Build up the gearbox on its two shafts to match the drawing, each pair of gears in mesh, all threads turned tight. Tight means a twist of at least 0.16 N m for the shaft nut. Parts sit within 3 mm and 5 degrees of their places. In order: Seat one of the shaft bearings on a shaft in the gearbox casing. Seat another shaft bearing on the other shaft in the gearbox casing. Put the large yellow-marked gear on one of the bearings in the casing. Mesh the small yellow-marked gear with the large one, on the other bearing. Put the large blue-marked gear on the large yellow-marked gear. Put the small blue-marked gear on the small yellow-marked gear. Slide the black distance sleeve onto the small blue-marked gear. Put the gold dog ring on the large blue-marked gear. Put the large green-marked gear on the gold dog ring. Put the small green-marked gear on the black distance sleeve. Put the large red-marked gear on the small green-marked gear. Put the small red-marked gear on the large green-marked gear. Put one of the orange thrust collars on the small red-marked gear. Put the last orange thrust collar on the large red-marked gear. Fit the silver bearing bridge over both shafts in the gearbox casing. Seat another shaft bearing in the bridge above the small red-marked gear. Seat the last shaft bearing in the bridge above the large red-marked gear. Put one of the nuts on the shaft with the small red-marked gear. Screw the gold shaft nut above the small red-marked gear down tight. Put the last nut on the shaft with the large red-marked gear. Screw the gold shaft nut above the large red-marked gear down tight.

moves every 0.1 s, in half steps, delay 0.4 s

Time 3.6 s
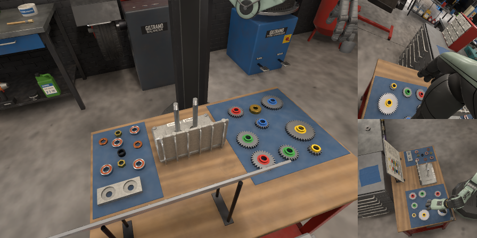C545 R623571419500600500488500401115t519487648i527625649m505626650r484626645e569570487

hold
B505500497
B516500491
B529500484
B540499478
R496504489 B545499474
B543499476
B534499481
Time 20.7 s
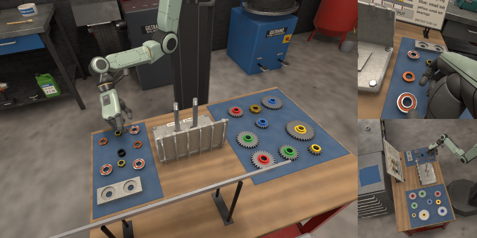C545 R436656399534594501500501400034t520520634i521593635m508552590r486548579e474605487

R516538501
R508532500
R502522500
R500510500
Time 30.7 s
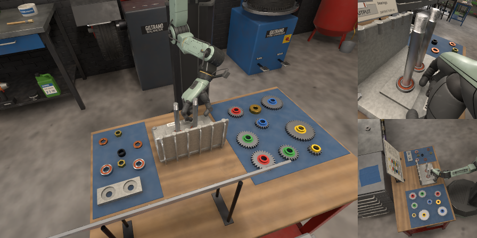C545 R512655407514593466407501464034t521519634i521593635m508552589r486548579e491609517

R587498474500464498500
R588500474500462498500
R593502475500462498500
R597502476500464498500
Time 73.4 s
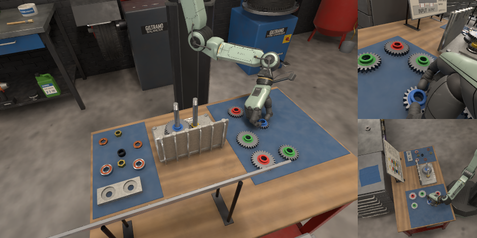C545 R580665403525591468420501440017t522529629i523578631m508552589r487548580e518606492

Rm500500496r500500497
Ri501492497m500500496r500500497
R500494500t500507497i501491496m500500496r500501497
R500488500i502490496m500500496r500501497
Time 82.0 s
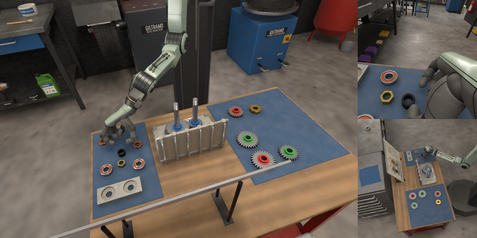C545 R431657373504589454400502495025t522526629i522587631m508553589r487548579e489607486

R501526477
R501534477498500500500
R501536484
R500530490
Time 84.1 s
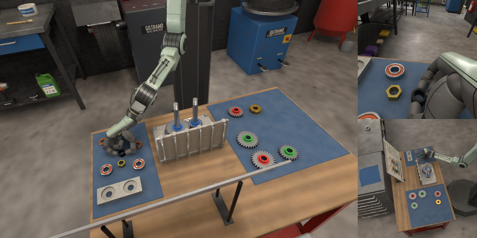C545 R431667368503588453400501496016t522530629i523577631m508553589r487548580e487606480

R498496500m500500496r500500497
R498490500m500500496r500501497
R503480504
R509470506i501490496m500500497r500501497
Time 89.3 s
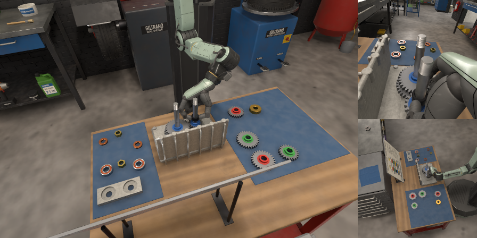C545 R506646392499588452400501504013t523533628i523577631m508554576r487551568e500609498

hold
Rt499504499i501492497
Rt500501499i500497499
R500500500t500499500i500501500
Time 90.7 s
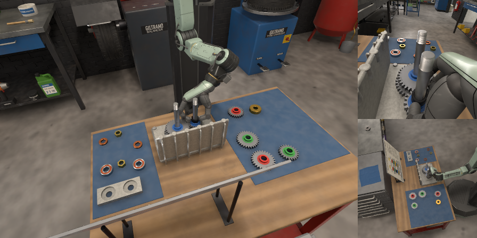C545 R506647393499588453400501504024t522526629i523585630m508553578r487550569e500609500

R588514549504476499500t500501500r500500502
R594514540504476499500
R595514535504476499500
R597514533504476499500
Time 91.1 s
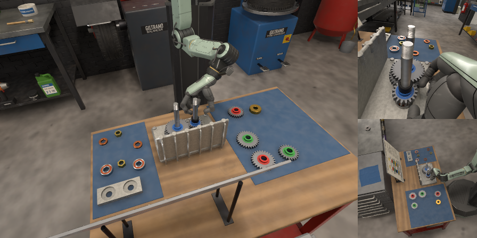C545 R512647403503589454400501495025t522525629i522587631m508553587r487548578e496610507

R599514533504474499500
R599512533504474497500
R597514533504474497500
R599514535502474500500
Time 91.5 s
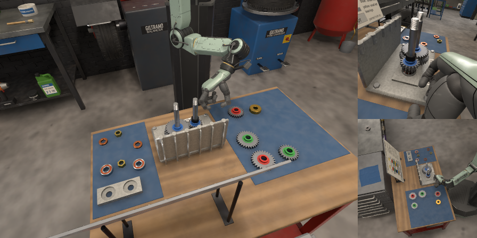C545 R535650414511590458403500475024t522526629i522587631m508552589r487548579e495610508

R595514535502476500500
R588512533504478499500
R570508524504482499500
R548506517502486498500
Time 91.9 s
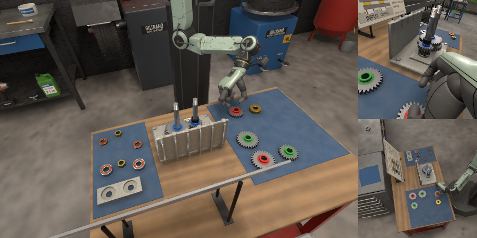C545 R554653421518591462409501459024t522526629i522587631m508552589r487548579e498610506

R524502507
R509500502
hold
hold
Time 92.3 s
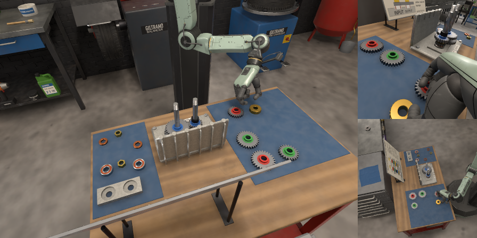C545 R574656429523591466417500445024t522526629i522587631m508552589r487548579e506609503

R505508493t500498500i500501500
R508514488t499495503i499505502
R510518488t497492509i498508508
R508520488t496494508
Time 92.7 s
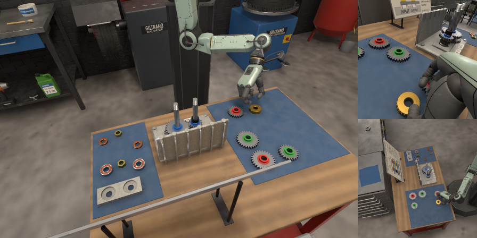C545 R576656429524591467418501443024t522526629i522587631m508552589r487548579e506609503

R506520491i499503505
R505520495500498500500t499499502
R504520497
R500518498t502499500
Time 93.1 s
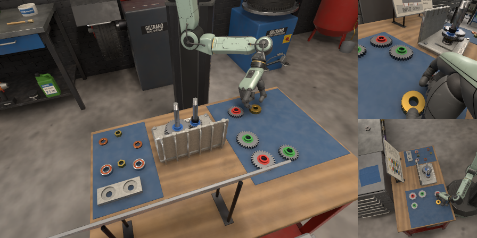C545 R578660427524591467418501443036t520519636i520595638m508552589r487548579e509609502

R500512498
R500504500
hold
hold
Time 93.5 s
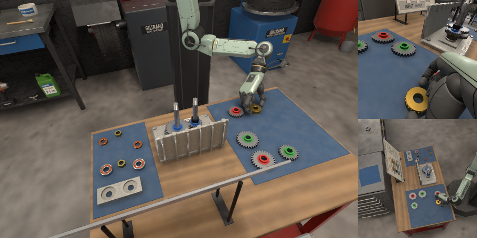C545 R579665426525591467418501442037t519517638i520595639m508552589r487548579e509609501

R498502500t501504494i501497494
R498506500t502506492i502495492
R500508502t501505493i501496493
R500506502t500502499i501496497
Rt499501502i500499500
Rt500505501i501494499m500500498r500500498
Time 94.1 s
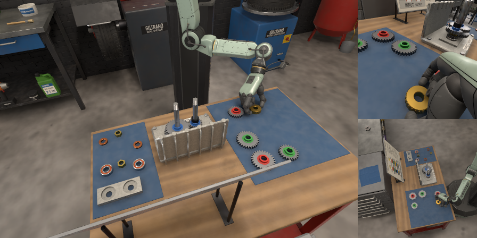C545 R579665426525591467418501442036t520518636i520594638m508552589r487548579e509609501

Rt500511499i501490498m500500496r500500496
Rt501513497i502488497
Rt501512496i502489496m500500496r500500497
Rm500500496r500500497
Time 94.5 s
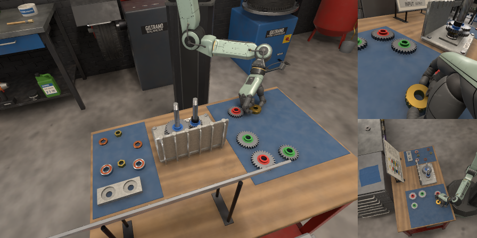C545 R579667426524591467418501442030t521522631i522590631m508552589r487548579e509609501

Rm500500496r500500497
Rm500500496r500501497
R500492500i501490497m500500496r500501497
R500482500
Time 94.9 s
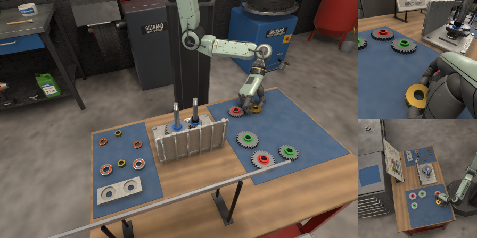C545 R579667426524591467418501442028t521524631i522588631m508552584r487549575e509609501

R496470499m500501497r500501497
R489460496500498500500
R473442487500494500500
R453428479500490500500m500501499r500502499
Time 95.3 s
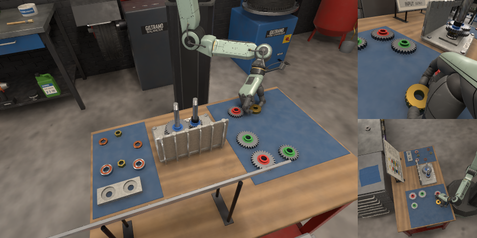C545 R579666426525591467418501442028t521524631i522588631m508552579r487549571e509609501

R437426474500486500500
R430428469500484500500
R426432468498482500500
R424436467498482500500
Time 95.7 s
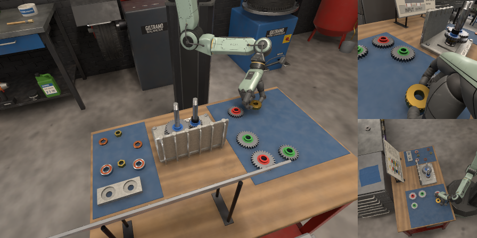C545 R574655424526591468420502440028t521524631i522588631m508553577r487550568e504609503

R422440467498484500500
R422442467498484500500
R422446469498482500500
R425452471498484502500
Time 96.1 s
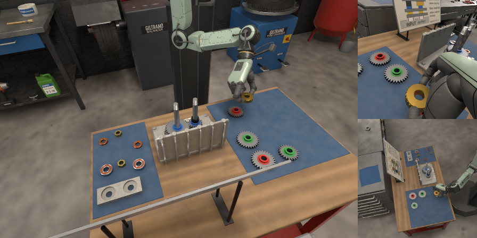C545 R561641418530591472428502431029t521524631i522588631m508554576r486552568e496610508

R427456472498486502500
R429460474498486500500
R431464473498486500500
R429468474498486502500
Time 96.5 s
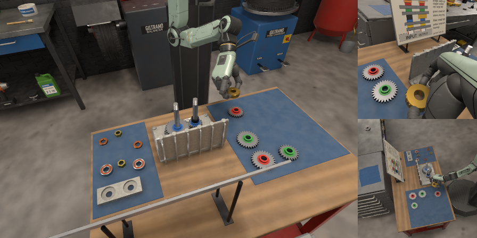C545 R544629411534591477438502421029t521524631i522588631m508554576r486552568e491609514

R429470474498486502500
R429472474498486500500
R427478474500486500500
R425482475500486502500
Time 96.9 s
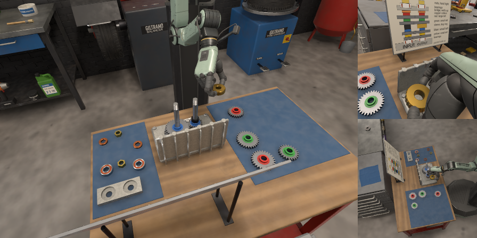C545 R526619404536591481450502414029t521524631i522588631m508554576r486552568e494609515

R421486471498486502500
R416490470500486500500
R410496470500484500500
R408506470500482502500
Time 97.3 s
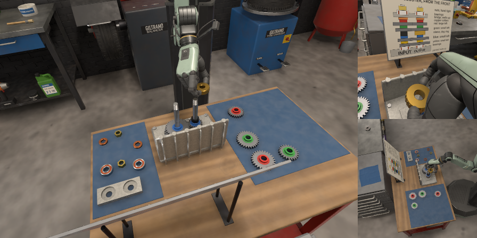C545 R510614399538591485460502408029t521524631i522588631m508554576r486552568e496610508

R423512475500486502500
R448516484498492502500
R474512493498496502500t502512497i501490498
hold
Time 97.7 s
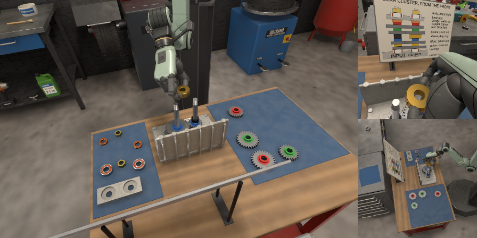C545 R491613392540591490472501404029t521524631i522588631m508554576r486552568e492609496

R500498500
hold
hold
R510500498
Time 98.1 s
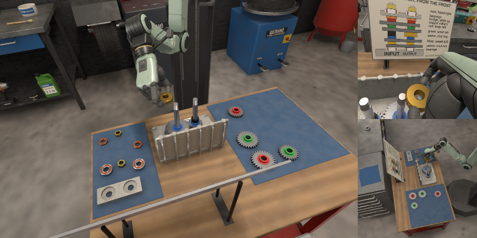C545 R481616389540591492479501402029t521524631i522589631m508554576r486552568e490608492

R525500495
R534502495
R534504495
R525510495
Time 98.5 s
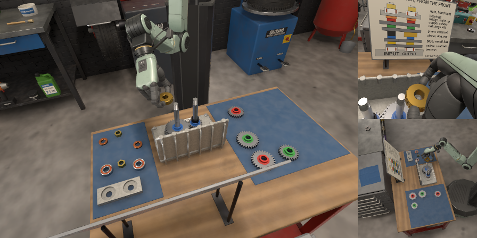C545 R481616389540591492478501402028t521524631i522589632m508554576r486552568e490608492

R514516497
R506518499
R502518500
R500518502
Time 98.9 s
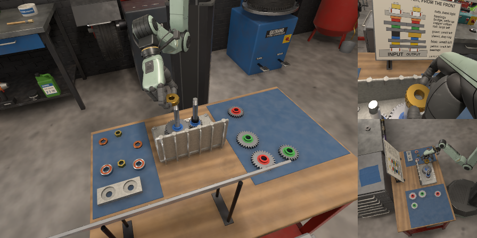C545 R488617388539592492478501402028t521524631i522589632m508554576r486552568e492609494

R500518500500500498500
R500520500
R498520500500500500500
R500532500
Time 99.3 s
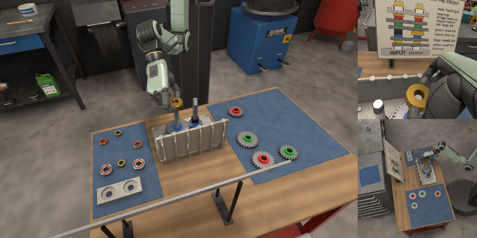C545 R489621387540592492478501402028t521524631i522589632m508554576r486552568e492609495

R500554500
R500558498
R500558498
R500556500
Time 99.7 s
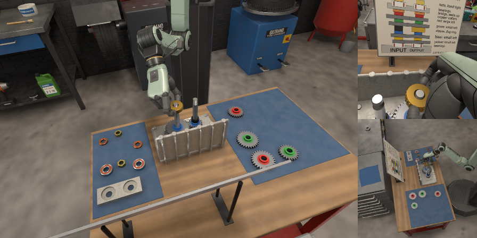C545 R489626388540591492478501402028t522524631i522589632m508554576r486552568e493609498

R500554500
R500542500
R500524500
R500510500
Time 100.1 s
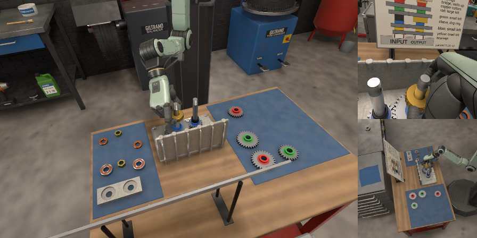C545 R489639388540591492479501402029t522524631i522589632m508554576r486552568e494609502

hold
hold
R500502498t501507499i501493498
Rt500502500i500498500
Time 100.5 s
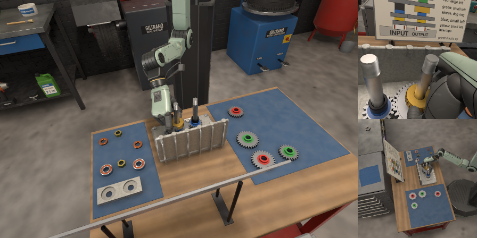C545 R489647388540591492479501402029t522524631i522589632m508554576r486552568e495610503

R500500500t500500501i500500501
R500500500t499500502i499501502
Rt498500502i500501503
R500498500t499500503i499501503
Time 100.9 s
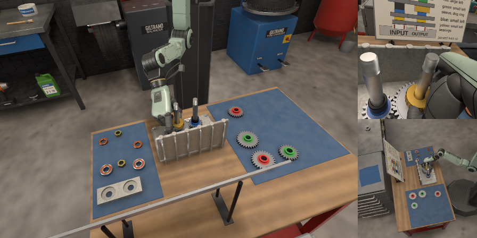C545 R489647388540591492478501402030t522523631i522589632m508554576r486552568e495610503

R500492500t498499505i499503506
R500486498t499498505
R498476498
R496464501i500499500
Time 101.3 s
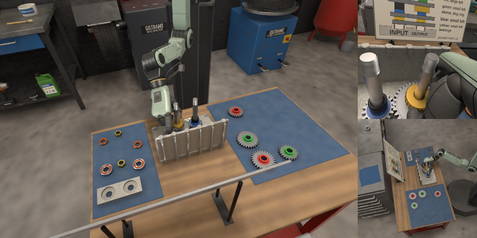C545 R489647388540591492478501402032t520521634i521591635m508554576r486552568e495610503

R490448500t501499500i500500499m500499506r500498505
R485436499500502500500t501498499i500501499m500498509r500497508
R488422500500504500500i500502500m500498509r500497508
R498412502502504500500m500500507r500499506
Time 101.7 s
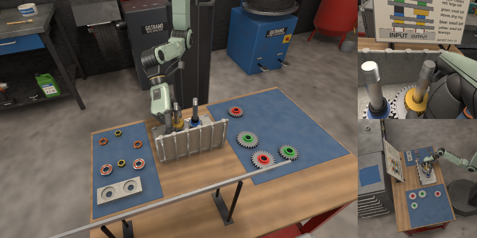C545 R489641388540591492478501402035t519519639i520593640m508554576r486552568e494610502

R527418505502506500500r500499504
R561436508502508500500m500500503
R588458508500508500500i500501500
R600480508500510500500r500500501
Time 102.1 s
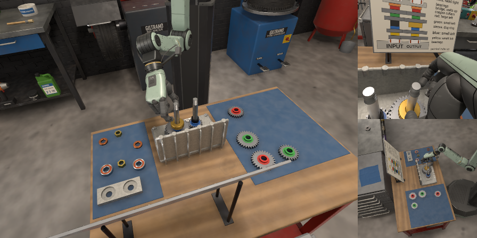C545 R487624388540591491476501403036t520518638i520594639m508552586r487549577e493609498

R602498510500510500500
R602508508500508498500
R601516506500508498500
R599526506500510498500
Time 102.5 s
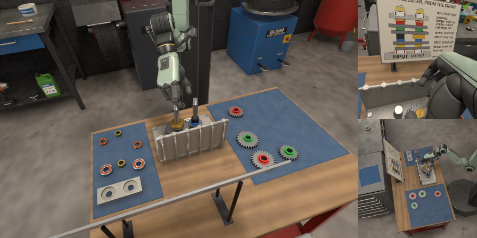C545 R504615389538592488468501405037t520518638i520595639m508552589r487548579e495609499

R597534504500510498500
R595542503500512498500
R590550500500512498500
R583560495500514500500
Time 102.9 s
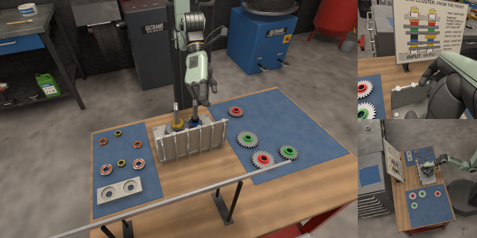C545 R524617391538592486462501407037t520517638i520595639m508552589r487548580e497609502

R570570492500516500500
R558580486500518498500
R539586480500518498500
R522584477500518500500
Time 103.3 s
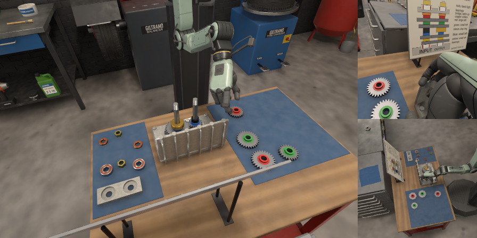C545 R546629390536592481452501412037t520517638i520595639m508552589r487548580e500609501

R510566480500516498500
R501546485500512498500
R498524492
hold
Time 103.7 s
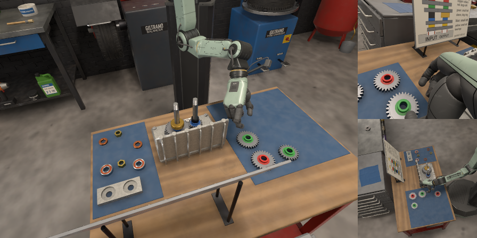C545 R555646387533591477442501419037t520517638i520595639m508552589r487548580e503609498

hold
hold
hold
R504506497t501503494i501497494
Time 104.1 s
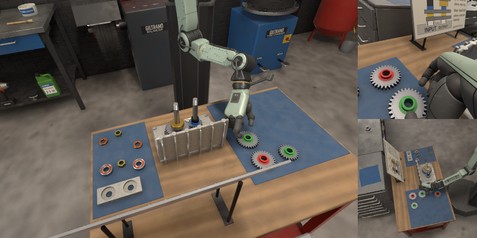C545 R556654384532591474436501423037t520517638i520595639m508552589r487548580e505609495

R507512494t501505492i501495492
R507514493t501505493i501495493
R507514493t501504496i501495496
R507514494t501503499i501496499
R507514494
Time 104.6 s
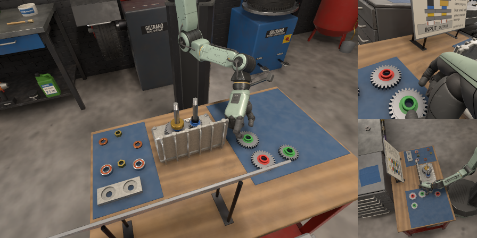C545 R557655383532591474436501423032t521521632i521592634m508552589r487548580e505608494

R505514495t500499502i500499500
R505514497t500503499i501495498m500500498r500500498
R504516497t500500499i499500500m500501500r500501500
R504516497t500501499i499501501m500500501r500500501
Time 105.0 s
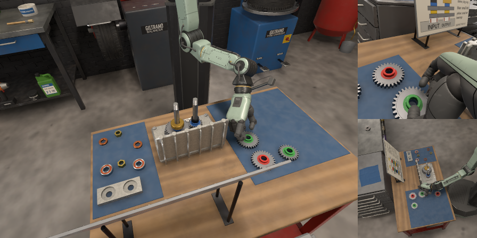C545 R559659382532591475436501423025t522525629i522586630m508552589r487548580e507608493

R502518500r500500501
R500516500i500501500
R500510500
hold
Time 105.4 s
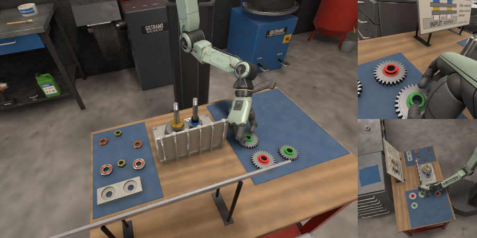C545 R560662381532591475436501423024t522526629i522585630m508553589r487549580e507608492

hold
Rt500502500i500498500
Rt500505500i500495500
hold
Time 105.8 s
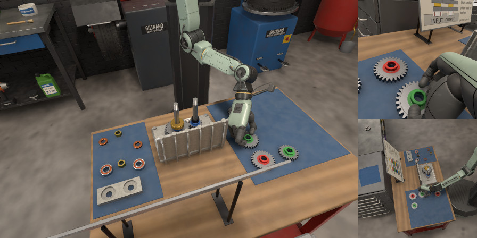C545 R560665381532591474436501423024t522526629i522586630m508552590r487548580e508608491

Rt500504500i500495500
Ri500495500
Rt500497500i500495500
Ri500495500
Rt501505498i501495498m500500498r500500498
Rt501513496i502490495m500500496r500500496
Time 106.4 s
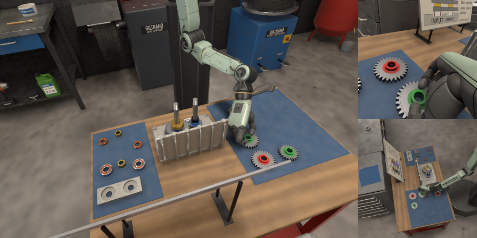C545 R560665381532591474436501423017t522531629i523581631m508552590r487548580e508608491

R500500502t502517494i503486492
Ri503485492m500500496r500500496
Rt501517494i503483492m500500496r500500497
Rm500500496r500500497
